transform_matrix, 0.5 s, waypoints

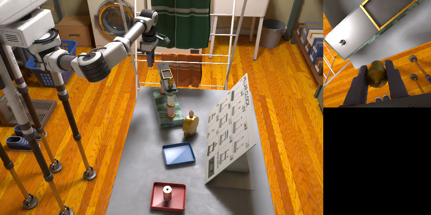R 643 201 250, 0 0 -100, 3 -100 0, 27. Camera 1057 -924 1005, -23 72 -66, 96 29 -2
matrix: 1.000 0.025 -0.001 0.643 0.025 -1.000 0.000 0.201 -0.001 0.000 -1.000 0.250; gripper: 0.027

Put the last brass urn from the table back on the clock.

matrix: 0.966 0.258 -0.002 0.689 0.258 -0.966 0.005 0.246 -0.001 -0.006 -1.000 0.289; gripper: 0.000
